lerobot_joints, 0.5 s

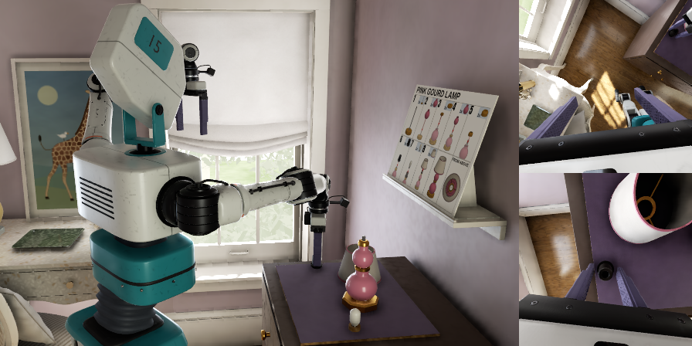R joints 90 5 -113 39 -73 76 -97, 618 -115 889, 0 0 -100, -78 -62 0, 50. L joints -27 142 50 73 132 -108 25, 438 314 1296, 0 0 -100, 0 -100 0, 128. Torso joints 402. Base. Camera -514 -1009 1544, 67 70 -25, 72 -70 0
{"right_j1.pos": 89.5, "right_j2.pos": 5.3, "right_j3.pos": -112.5, "right_j4.pos": 39.3, "right_j5.pos": -72.6, "right_j6.pos": 75.7, "right_j7.pos": -96.7, "right_grip.pos": 39, "left_j1.pos": -27.2, "left_j2.pos": 142.2, "left_j3.pos": 49.6, "left_j4.pos": 73.4, "left_j5.pos": 132.4, "left_j6.pos": -108.4, "left_j7.pos": 25.0, "left_grip.pos": 100, "t1.pos": 402.4, "forward.pos": 0.0, "left.pos": 0.0, "turn_left.pos": 0.0}

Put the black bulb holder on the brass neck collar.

{"right_j1.pos": 90.9, "right_j2.pos": 6.4, "right_j3.pos": -112.3, "right_j4.pos": 41.2, "right_j5.pos": -72.5, "right_j6.pos": 76.4, "right_j7.pos": -96.5, "right_grip.pos": 0, "left_j1.pos": -27.1, "left_j2.pos": 142.2, "left_j3.pos": 49.6, "left_j4.pos": 73.5, "left_j5.pos": 132.4, "left_j6.pos": -108.4, "left_j7.pos": 25.1, "left_grip.pos": 100, "t1.pos": 402.4, "forward.pos": 0.0, "left.pos": 0.1, "turn_left.pos": 0.0}
